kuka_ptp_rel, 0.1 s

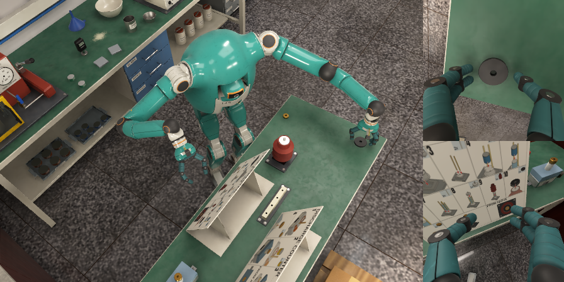R joints 20 71 21 133 -122 77 -56, 494 -366 195, 76 7 -65, 10 -100 1, 59, tips 0 -39 145, 12 38 147, -12 37 146. L joints 76 55 -30 48 63 -96 46, 615 446 29, -1 -1 -100, -72 -70 1, 71, tips 0 45 146, 12 -43 147, -12 -44 147. Torso joints 425. Base. Camera 1240 -557 1531, -54 20 -82, 45 89 -8

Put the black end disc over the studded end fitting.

R: GRIP(59.9)
L: PTP_REL {A1 -0.11, A2 -0.11, A3 -0.01, A4 -0.09, A5 -0.06, A6 0.18, A7 -0.03}
L: GRIP(71.9)
